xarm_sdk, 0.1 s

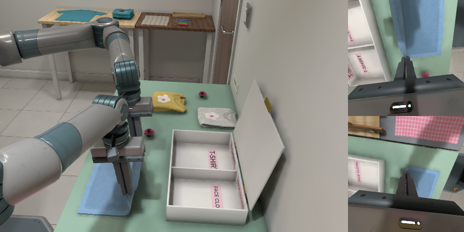R 620 -111 93, 11 0 -99, -99 1 -11, 3. L 621 102 92, 11 0 -99, -99 1 -11, 4. Base. Camera 747 -707 723, -1 84 -54, 100 3 4
right.set_servo_cartesian([619.9, -111.0, 93.3, -173.4, 0.0, -90.5])
right.set_gripper_position(23)
left.set_servo_cartesian([621.3, 102.1, 92.5, -173.6, 0.0, -90.5])
left.set_gripper_position(28)
base.move(0.0, 0.0, 0.0)

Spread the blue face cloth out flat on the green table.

right.set_servo_cartesian([586.2, -110.5, 95.3, -168.6, 0.1, -90.4])
right.set_gripper_position(0)
left.set_servo_cartesian([588.9, 103.1, 94.5, -168.9, -0.4, -90.5])
left.set_gripper_position(0)
base.move(0.0, 0.2, 0.0)
